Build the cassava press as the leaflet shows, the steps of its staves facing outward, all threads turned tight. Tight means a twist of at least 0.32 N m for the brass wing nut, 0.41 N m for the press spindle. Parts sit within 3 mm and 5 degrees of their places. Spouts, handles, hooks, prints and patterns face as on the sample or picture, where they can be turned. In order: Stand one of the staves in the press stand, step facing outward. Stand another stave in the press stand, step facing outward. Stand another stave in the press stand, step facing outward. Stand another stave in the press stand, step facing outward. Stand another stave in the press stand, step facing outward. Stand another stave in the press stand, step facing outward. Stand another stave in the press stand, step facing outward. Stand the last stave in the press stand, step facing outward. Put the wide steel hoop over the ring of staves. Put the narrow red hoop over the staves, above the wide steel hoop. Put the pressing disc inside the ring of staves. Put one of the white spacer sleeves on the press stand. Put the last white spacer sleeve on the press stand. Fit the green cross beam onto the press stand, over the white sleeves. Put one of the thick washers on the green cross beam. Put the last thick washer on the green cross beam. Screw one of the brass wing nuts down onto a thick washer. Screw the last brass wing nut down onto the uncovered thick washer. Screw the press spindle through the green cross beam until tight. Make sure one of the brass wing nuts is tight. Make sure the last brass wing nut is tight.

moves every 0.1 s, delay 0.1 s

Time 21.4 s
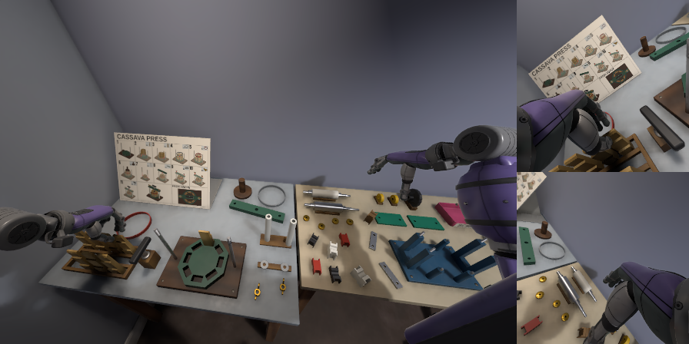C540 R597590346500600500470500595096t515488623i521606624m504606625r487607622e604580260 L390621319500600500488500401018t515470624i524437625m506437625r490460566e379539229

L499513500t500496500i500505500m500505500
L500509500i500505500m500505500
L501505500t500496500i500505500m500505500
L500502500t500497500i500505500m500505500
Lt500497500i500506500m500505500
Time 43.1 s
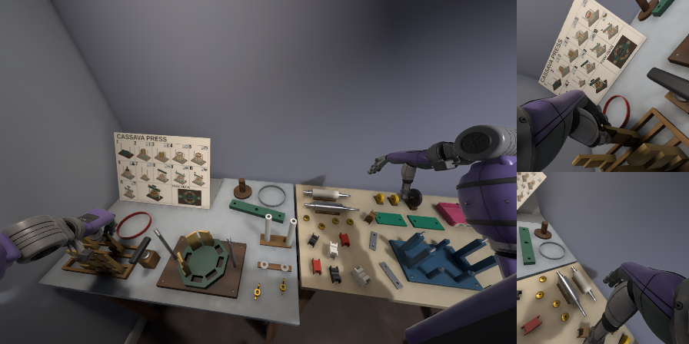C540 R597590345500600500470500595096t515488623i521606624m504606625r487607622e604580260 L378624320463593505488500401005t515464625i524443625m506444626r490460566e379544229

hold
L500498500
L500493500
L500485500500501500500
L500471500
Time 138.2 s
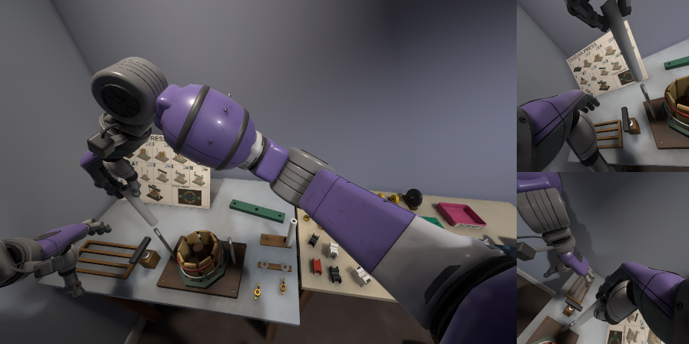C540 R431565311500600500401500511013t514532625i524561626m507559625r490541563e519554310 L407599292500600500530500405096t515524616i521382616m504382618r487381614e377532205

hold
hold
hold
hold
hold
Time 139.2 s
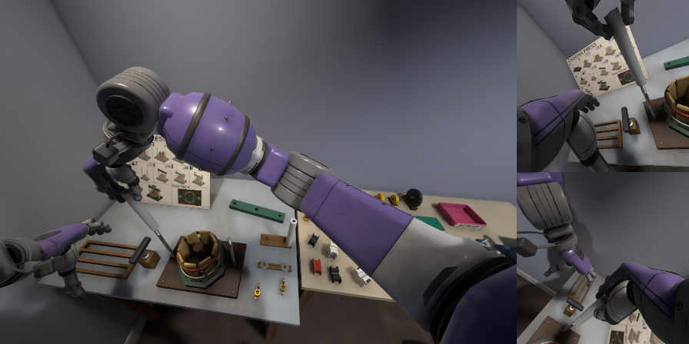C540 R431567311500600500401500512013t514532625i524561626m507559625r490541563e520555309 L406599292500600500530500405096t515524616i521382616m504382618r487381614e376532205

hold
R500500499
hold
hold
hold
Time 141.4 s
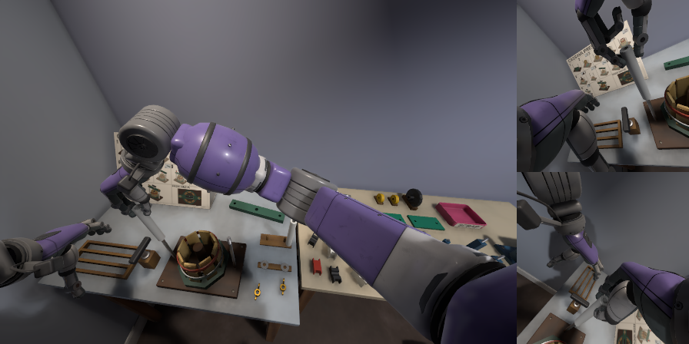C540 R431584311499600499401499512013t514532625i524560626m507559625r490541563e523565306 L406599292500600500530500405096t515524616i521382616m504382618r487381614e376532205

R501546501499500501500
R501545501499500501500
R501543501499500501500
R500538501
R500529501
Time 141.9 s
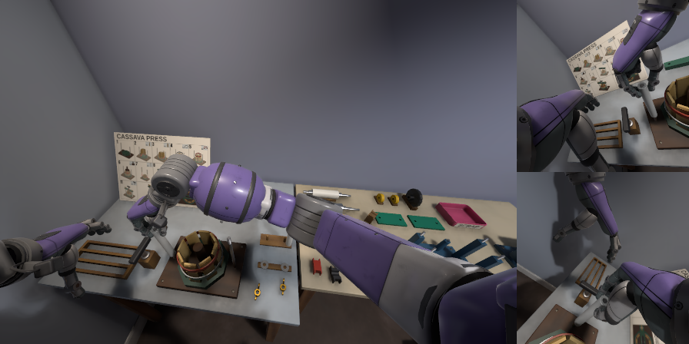C540 R431607311498600497401498512013t514532625i524560626m507559625r490541563e528577301 L406599292500600500530500405096t515524616i521382616m504382618r487381614e376532205

R500518501500500501500t501503499i500498499m500499500
R501509501t500501500i500499500
R501503500t500499500i500501500m500501500
Rt500499500i500501500
Rt500498500i500502500m500502500
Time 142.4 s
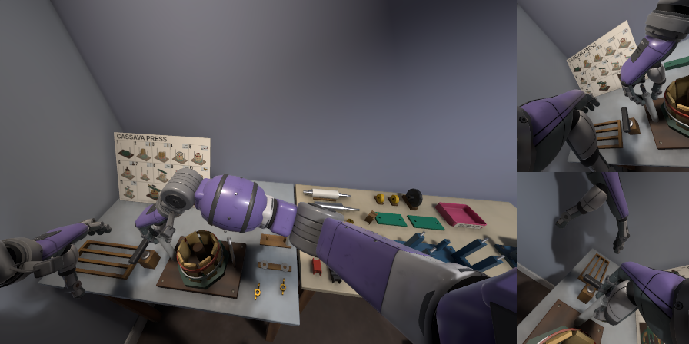C540 R431612312497600497401497512016t514531625i524562626m507560625r490541563e529579299 L406599292500600500530500405096t515524616i521382616m504382618r487381614e376532205

Rt500497500i500503500m500503500
Rt500495500i500506500m500506500
Rt500494500i500507500m500508500r500499502
Rt501496500
Rr500500502
hold
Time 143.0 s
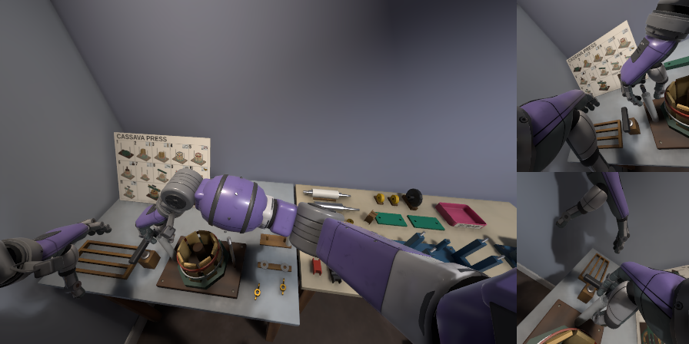C540 R431612312497600497401497512031t515524625i524570626m507569626r490540565e529579299 L406599292500600500530500405096t515524616i521382616m504382618r487381614e376532205

Rr500500501
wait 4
R500493500
R500484500
R499470500
R500460500e496481512
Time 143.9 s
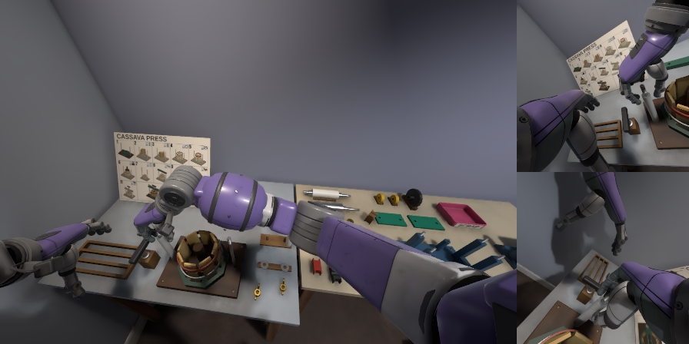C540 R431609311497600497401497512031t515524625i524570626m507569626r490540566e529578300 L406599292500600500530500405096t515524616i521382616m504382618r487381614e376532205

R505460500
R512467502
R526482504
R542494507500500499500
R555504508
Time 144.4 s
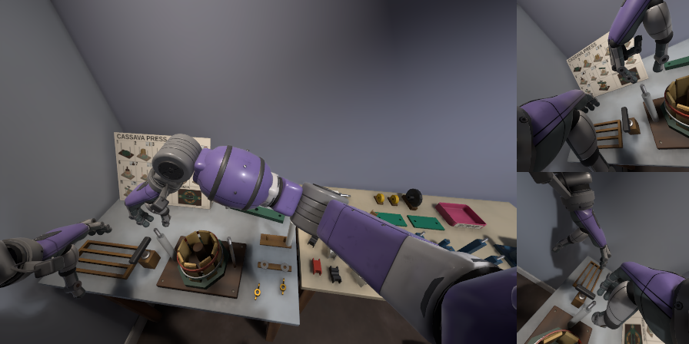C540 R439592313497600498401497512031t515524625i524570626m507569626r490540566e537572306 L407599292500600500530500405096t515524616i521382616m504382618r487381614e377532205

R561509509
R564513510500500499500
R563513509
R563513509500500499500
R563513510501500499500
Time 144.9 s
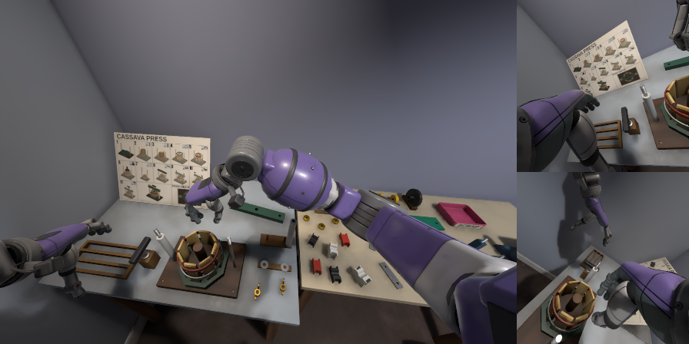C540 R472597318497600498401498512031t515524625i524570626m507569626r490540566e569574301 L406599292500600500530500405096t515524616i521382616m504382618r487381614e377532205

R562514510
R565514510500500498500
R564513509
R562513509500500499500
R556512508
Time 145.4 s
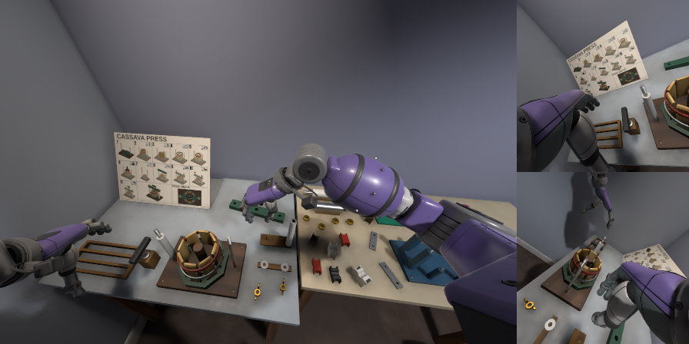C540 R503603323499600499401499512031t515524625i524570626m507569626r490540566e593569290 L406599292500600500530500405096t515524616i521382616m504382618r487381614e376532205

R548510507501500499500
R535507506
R521505504
R509502502
hold
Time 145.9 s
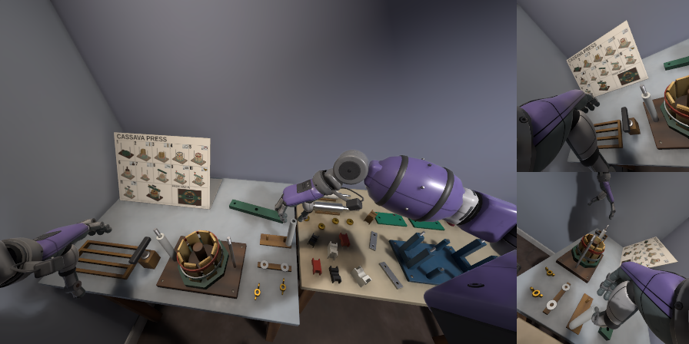C540 R525608326499600501401499512031t515524625i524570626m507569626r490540566e608559280 L406599292500600500530500405096t515524616i521382616m504382618r487381614e376532205

hold
hold
hold
R500505500
R500509500e499500501
R500513500
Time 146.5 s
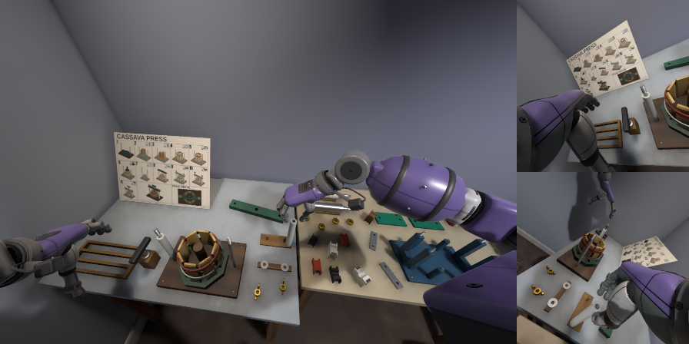C540 R526609326500600501401500512031t515524625i524570626m507569626r490540566e608559280 L406599292500600500530500405096t515524616i521382616m504382618r487381614e376532205

R500515500500500500500t500505500i500495500m500497500
R500513499t500507500i500493500m500494500
R500509500i500493500
Rt500506499i500493499m500494499
Rt500506500i500493500m500494500
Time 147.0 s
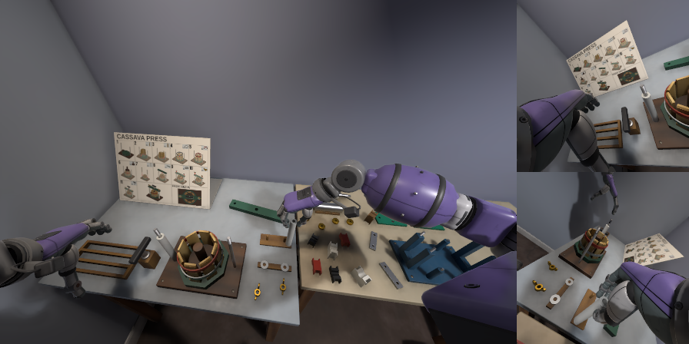C540 R526615326500600500401500512018t515530625i524563626m507564626r490540566e607561280 L406599292500600500530500405096t515524616i521382616m504382618r487381614e376532205

R500500500t500505500i500493500m500495500
Rt500499499i499499499m500495500
Rt501505498i499496498m499499499
Rt501506498r500500499
R500499500r500500498
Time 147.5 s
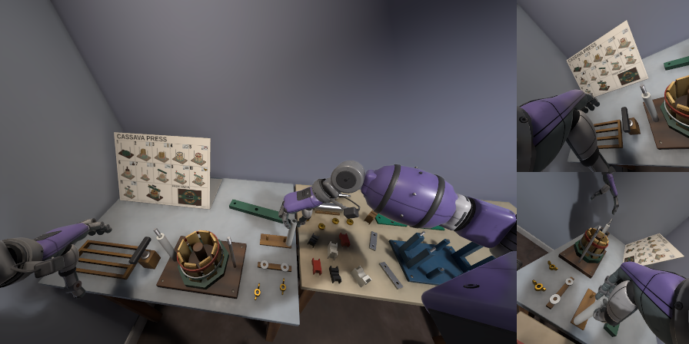C540 R526615326500600500401500512013t515531625i524559626m506559625r490540566e607561280 L406599292500600500530500405096t515524616i521382616m504382618r487381614e376532205

R500494500
R500486500m500499500r500500498
R500475500500499500500
R498466499
R488463495500496500500
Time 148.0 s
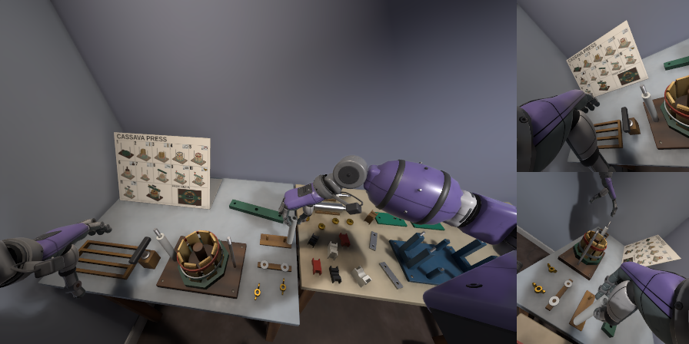C540 R526610326500600500401500511013t515532624i524559626m506560625r490540563e608558280 L406599292500600500530500405096t515524616i521382616m504382618r487381614e376532205

R476466490499493500500
R466466486499489500500
R459463482500486500500
R456461481500485500500
R456461480500485500500
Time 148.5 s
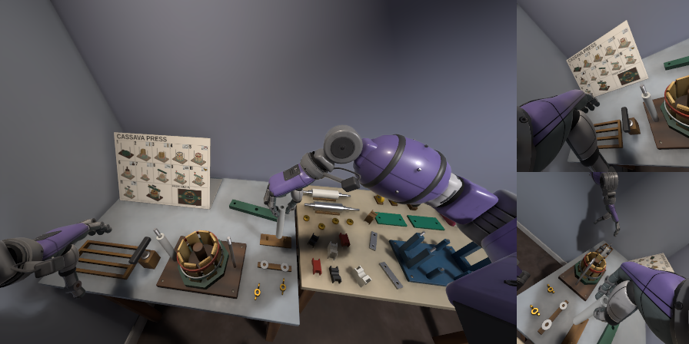C540 R510588319500600500400500493013t515532624i524559626m506559625r490540563e595561294 L406599292500600500530500405096t515524616i521382616m504382618r487381614e376532205

R455460480500484500500
R455461481500484500500
R459464483499486501500
R465469484500489501500
R473479487500493500500
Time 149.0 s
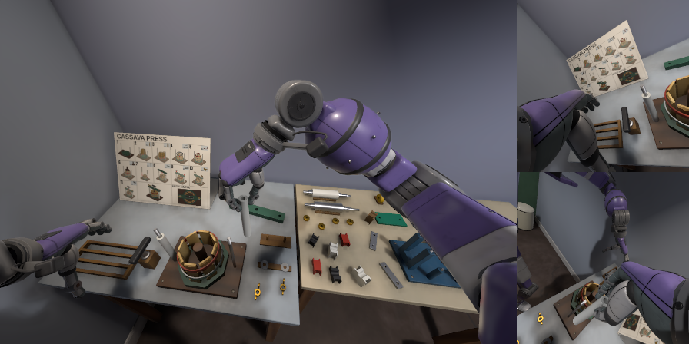C540 R487568309500600500406500466013t515532624i524559626m506559625r490540563e568557310 L407599292500600500530500405096t515524616i521382616m504382618r487381614e377532205

R482490492500496500500
R491502496t499505499
R497509499
R500508500
hold
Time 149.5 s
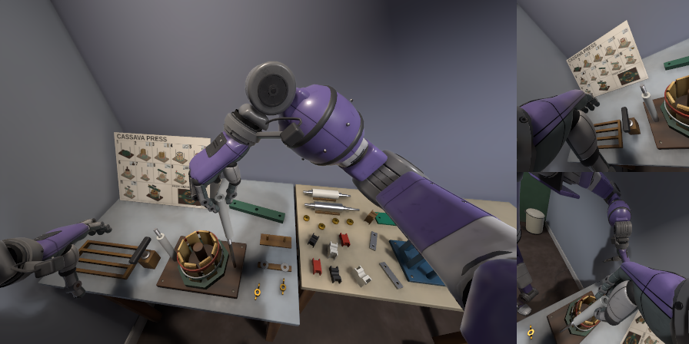C540 R480566306500600500408500461013t514532625i524559626m506560625r490540563e563557312 L406599292500600500530500405096t515524616i521382616m504382618r487381614e376532205

hold
hold
hold
Rt502505499m500498499
hold
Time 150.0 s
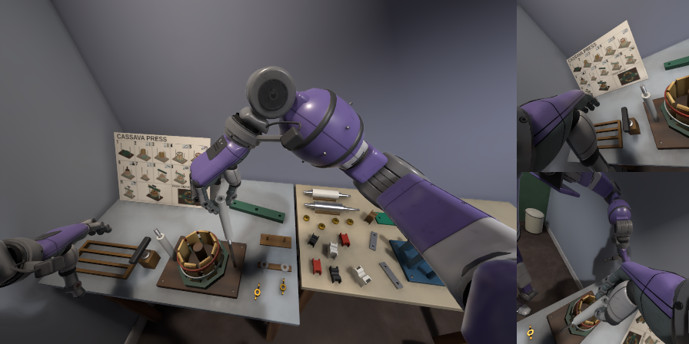C540 R480566306500600500408500461013t513532625i524559626m506560626r490540563e563557312 L406599292500600500530500405096t515524616i521382616m504382618r487381614e376532205

hold
R499501500
R498502500
R498501500
R499500500
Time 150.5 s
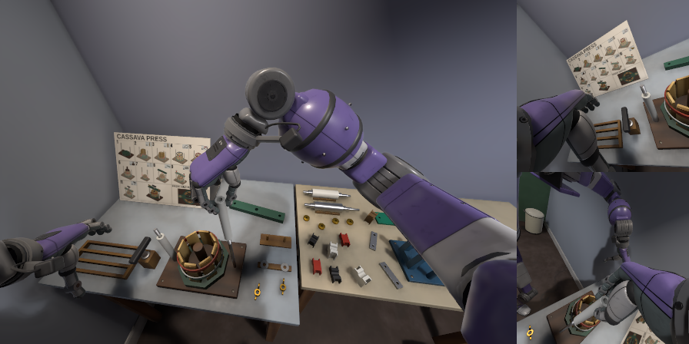C540 R480567306500600500408500461013t514532625i524559626m506559625r490540563e563558312 L406599292500600500530500405096t515524616i521382616m504382618r487381614e376532205

hold
hold
hold
R500501500
R501501499
R501503499
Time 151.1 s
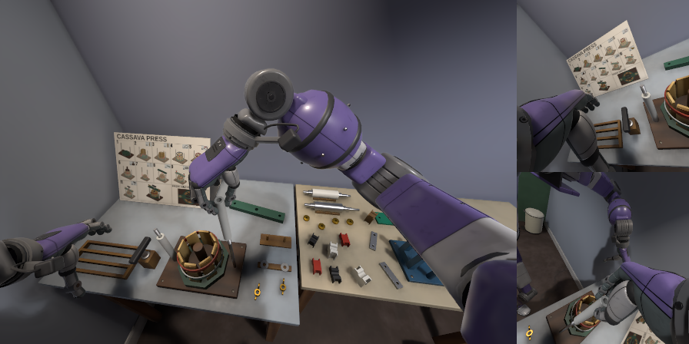C540 R480567306500600500408500461013t514532625i524559626m506559625r490540563e563558312 L406599292500600500530500405096t515524616i521382616m504382618r487381614e377532205

R500505500
R500506500
R500506500
hold
hold
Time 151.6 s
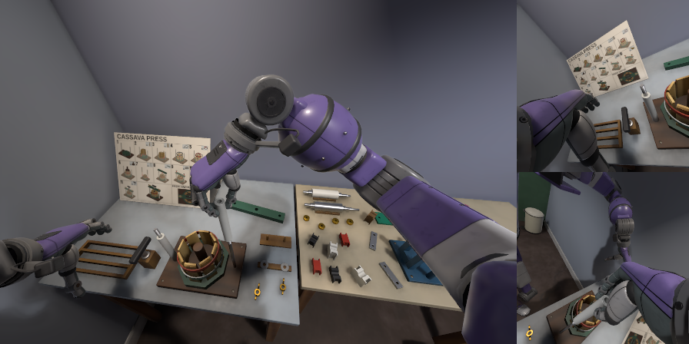C540 R480569306499600500408500461012t514532625i524559626m506559625r490540563e563559311 L406599292500600500530500405096t515524616i521382616m504382618r487381614e376532205

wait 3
R500502500
R500500500
R500498500
R500497500
hold
hold
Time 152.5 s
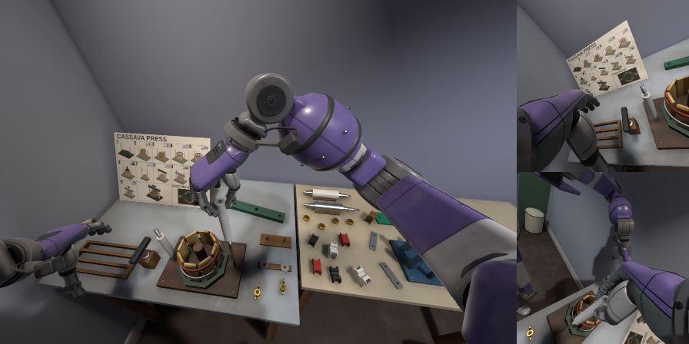C540 R480568305500600500408500461012t515532625i524559626m506559625r490540563e563558311 L406599292500600500530500405096t515524616i521382616m504382618r487381614e376532205

hold
hold
hold
R501500501
hold
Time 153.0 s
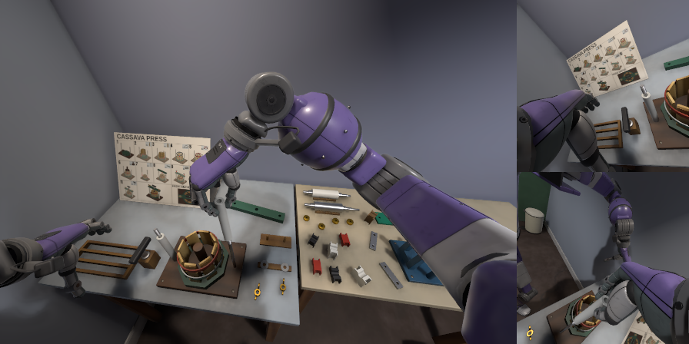C540 R480568305500600500408500461012t515532625i524559626m506559625r490540563e563558311 L406599292500600500530500405096t515524616i521382616m504382618r487381614e376532205

R500502501
R500505501
R500506500
R500505500
hold
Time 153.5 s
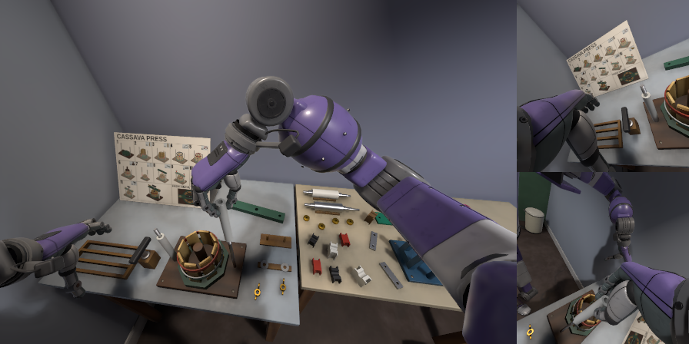C540 R480570306500600500408500461012t515532625i524559626m506559625r490540563e564559311 L406599292500600500530500405096t515524616i521382616m504382618r487381614e377532205

hold
hold
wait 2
R500506500e504500499
R500513499
R501525499
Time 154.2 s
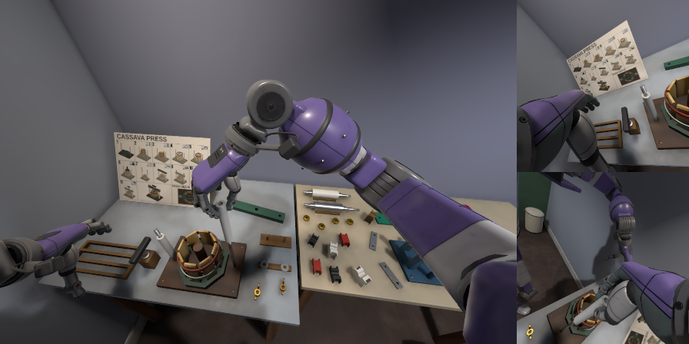C540 R480572306500600500408500461012t515532625i524559626m506559625r490540563e565560310 L406599292500600500530500405096t515524616i521382616m504382618r487381614e377532205

R501535500500500501500
R500542500
R500544500
R500544499
R500543499501500501500
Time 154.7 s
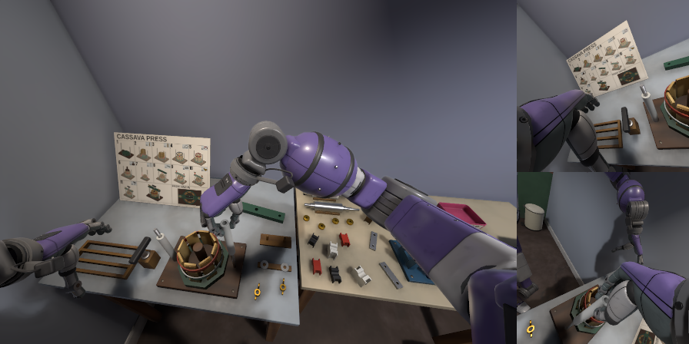C540 R480592306499600500408499461012t515532625i524559626m506559625r490540563e569571303 L406599292500600500530500405096t515524616i521382616m504382618r487381614e376532205

R500542500
R500538500t499505499
R500530499
R500518499t500504499m500499500
R500509500t501501500i500499500m500499500
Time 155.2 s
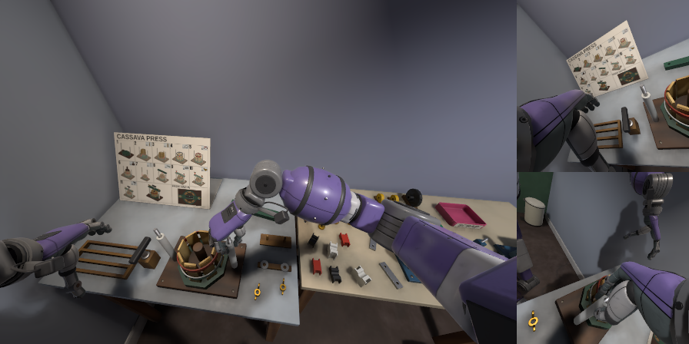C540 R480612305498600501408499461012t514532625i524559626m506559625r490540563e572577298 L406599292500600500530500405096t515524616i521382616m504382618r487381614e376532205

Rt501500500i500501500m500501500
Rt501499500i500502500
Rt500498500i500502500m500503500
Rt500497500i500503500m500503500
Rt500495500i500507500m500506500r500500501
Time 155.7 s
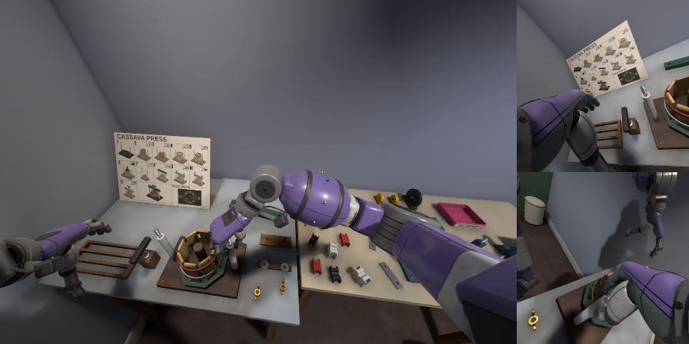C540 R480613305498600501408499461016t515530625i524561626m506560625r490540563e572578297 L406599292500600500530500405096t515524616i521382616m504382618r487381614e376532205

Rt500494500i500509500m500508500r500500502
Ri499506500r500500502
Rr500500502
hold
hold
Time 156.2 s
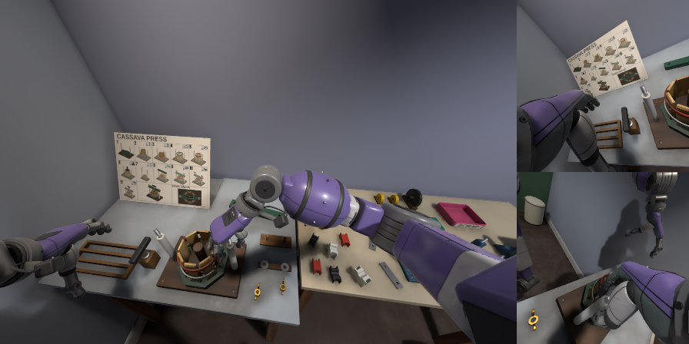C540 R480613305498600501408499461031t515523625i524569626m506570625r490540566e572578297 L406599292500600500530500405096t515524616i521382616m504382618r487381614e376532205

Rt501500500
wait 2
Li500500501
Lt500498502i501503503m501502501r500509503
Lt502494505i502508506m501506504r500541503
Lt501490506i502511507m502509506r502572478
Lt501490505m502509506r502562457
Lt499493502r503533456
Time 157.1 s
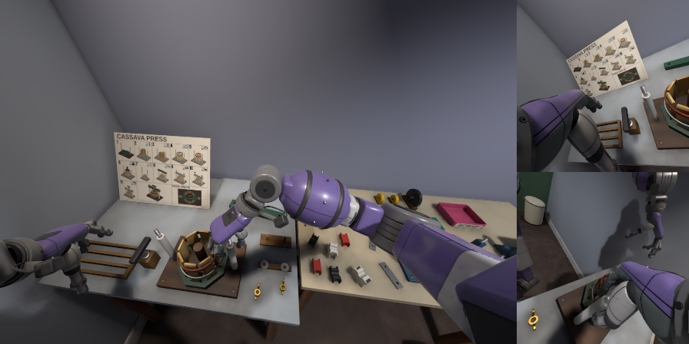C540 R480613305498600501408499461031t515523625i524569626m506570625r490540566e572578298 L406599292500600500530500405096t516515622i523393624m506390624r489452594e376532205

Lt499497501m500503501
hold
Lm500501500r501500494
hold
R500496500 L503500502t500490501i500506500m500506500
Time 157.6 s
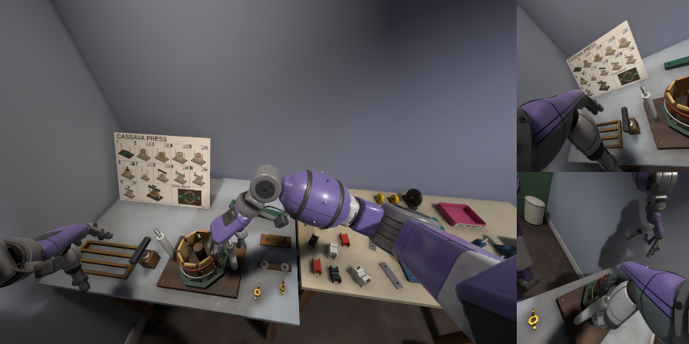C540 R480613305498600501408499461031t515523625i524569626m506570625r490540566e572578298 L406599292500600500530500405096t515513623i523396625m506393625r490460568e376532205

R500490500 L509500507t500488501i500511500m500511500r500500499
R500478500 L519499515500501500500t500489501i500512500m500512500
R500465500 L531499524500503500500t500489500i501512500m500512500e501494543
R502459501 L542500532500505500500t500488500i500513500m500512500e505493557
R505464503 L548501537500508500500t500490500i500511500m500512500e511496563
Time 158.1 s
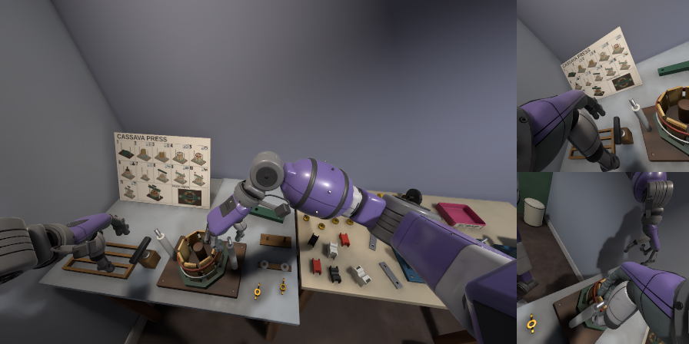C540 R480600306498600501408499461031t515523625i524569626m506570625r490540566e571573302 L419599302500600500526500403066t515494624i524414625m506411625r490460566e377530224

R515474507499503500500 L552502540501510500500t500492500i500505500m500505500e517498564
R529484514499507500500 L554502541501511500500t500497500i500503500m500505500e524497564
R543494520500512500500 L555503541500511500500t500497500i500501500m500504500
R552503525500517500500 L555505541500511500500t500492499i500506499m500506499r500500499
R557508526499519499500 L554508540501511500500t500499500i500501500m500501500r499500500e536506550
